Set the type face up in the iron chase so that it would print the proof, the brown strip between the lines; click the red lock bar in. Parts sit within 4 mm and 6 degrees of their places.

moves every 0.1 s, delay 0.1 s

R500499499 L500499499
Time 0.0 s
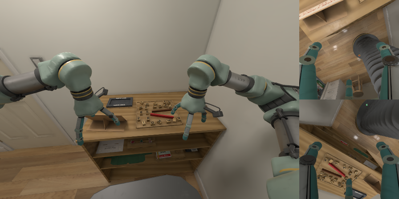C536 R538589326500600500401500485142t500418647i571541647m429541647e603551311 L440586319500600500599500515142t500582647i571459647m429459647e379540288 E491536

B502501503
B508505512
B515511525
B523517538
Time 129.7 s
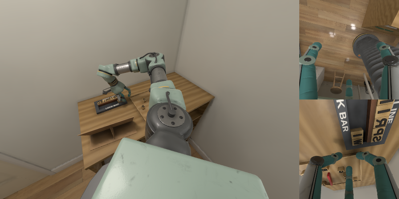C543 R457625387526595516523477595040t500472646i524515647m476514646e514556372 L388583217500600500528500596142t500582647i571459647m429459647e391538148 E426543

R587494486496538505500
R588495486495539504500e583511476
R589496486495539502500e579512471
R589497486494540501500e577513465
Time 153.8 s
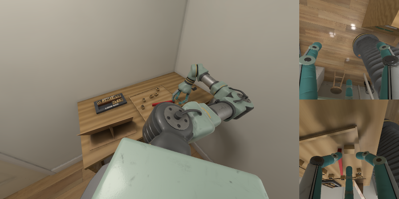C543 R546628382466593490481482403041t500471647i525514647m475514647e585578320 L387582217500600500528500596142t500582647i571459647m429459647e390537148 E426543

hold
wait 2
R500506498500499500500
R499512498
R499515498
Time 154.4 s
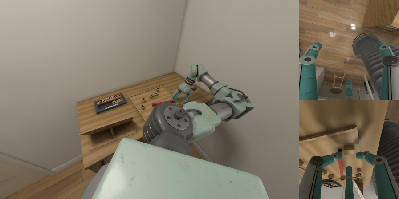C543 R546629382466593489481482403041t500471647i525514647m475514647e585579320 L387582217500600500528500596142t500582647i571459647m429459647e390537148 E426543

R500512499500499500500
R501507499
hold
hold
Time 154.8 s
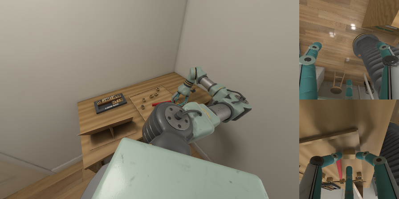C543 R546634382466593489482482403041t500471647i525514647m475514647e585581320 L387582217500600500528500596142t500582647i571459647m429459647e390537148 E426543

Rt500504500i496498500m504498500
Rt500505500
Rt500505500i496498500m504497500
Rt500501500i498499500m504497500
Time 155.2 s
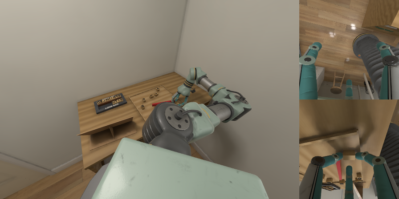C543 R546634382466593489482482403034t500475647i522513647m478513647e585581320 L387582217500600500528500596142t500582647i571459647m429459647e390537148 E426543

Rt500503499i496497499m503498499
hold
R500497499t500505499m502499499
R500492499i497496498
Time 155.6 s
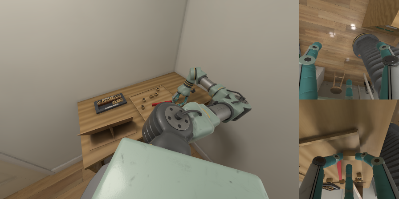C543 R546634381466593489482482403030t500475647i521513647m482510646e585581320 L387582217500600500528500596142t500582647i571459647m429459647e390537148 E426543

R500484499t500504499
R500478499
R501476499e502489502
R501481499
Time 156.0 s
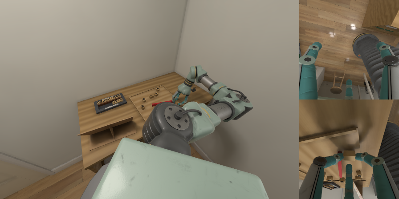C543 R546629381466593489482482403029t500476647i521513646m483510646e585578320 L387582217500600500528500596142t500582647i571459647m429459647e390537148 E426543

hold
hold
hold
hold
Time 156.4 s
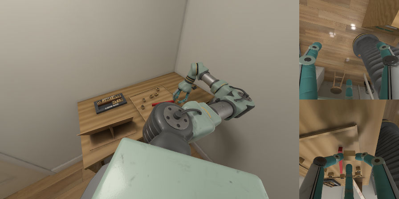C543 R546626382466593489482482403029t500476647i521513646m483510646e586577321 L387583217500600500528500596142t500582647i571459647m429459647e390537148 E426543

R491497498
R479496498500499500500
R461495499500498500500
R445495499500497500500e484513521
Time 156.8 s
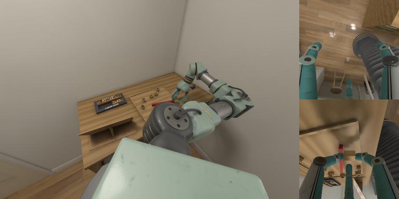C543 R541625381466593489483482403029t500476647i521513646m483510646e584577322 L387582217500600500528500596142t500582647i571459647m429459647e390537149 E426543

R430495499500496500500e477516529
R420495498500496500500e471518535
R414495498501496500500e465517540
R411495498501496501500e460515543
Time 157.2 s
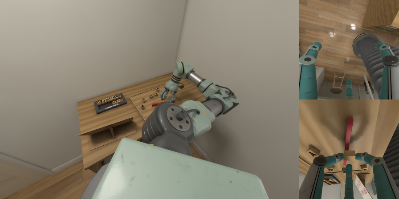C543 R518625382467594487487482402029t500476647i521513646m483510646e577583332 L387583217500600500528500596142t500582647i571459647m429459647e390537148 E426543

R411495498501496501500e454511546
R411496498500495501500e450506547
R411497498501495501500e445502547
R411498498501495501500e442497546
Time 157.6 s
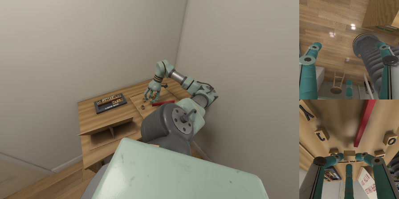C543 R489624382467593486492482402029t500476647i521513646m483510646e562585347 L388583217500600500528500596142t500582647i571459647m429459647e391537148 E426543

R411498498501496501500e439491544
R411499498501496500500e437477544
R411499498501496500500e437453544
R412500498501496500500e433426543
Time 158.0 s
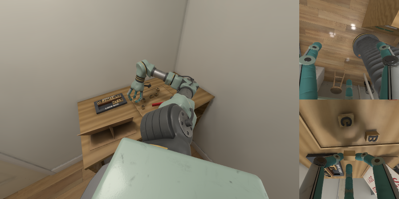C543 R461625381468594485498483402029t500476647i521513646m483510646e543579361 L388583217500600500528500596142t500582647i571459647m429459647e391537148 E426543

R415501499500496501500
R418503499500497501500
R425504499500498502500e414430515
R434505498500498502500e421460507
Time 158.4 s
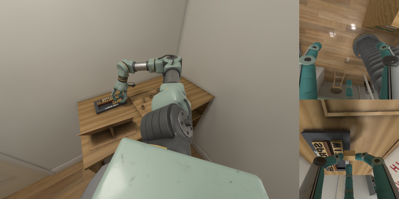C543 R435625381470594483502483401029t500476647i521513646m483510646e519552371 L388583217500600500528500596142t500582647i571459647m429459647e391537148 E426543

R450505497e441483502
R466505497e460495500
R482506497e477502500
R492507498e487505500
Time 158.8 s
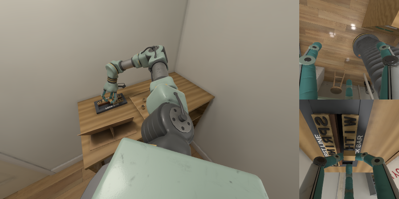C543 R422627381469593483504483402029t500476647i521513646m483510646e505548372 L388583217500600500528500596142t500582647i571459647m429459647e391537148 E426543

R498509499e493506500
R500512499e494507500
R502511498502500501500e498510501
R503510498503500502500
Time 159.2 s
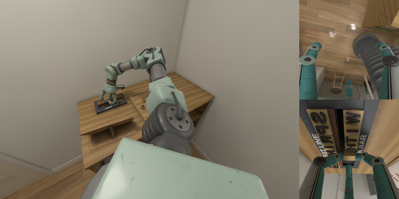C543 R421631381468593483504483401029t500476647i521513646m483510646e503550372 L388583217500600500528500596142t500582647i571459647m429459647e391537148 E426543

R506506498
R506503499502500501500
Re502506501
hold
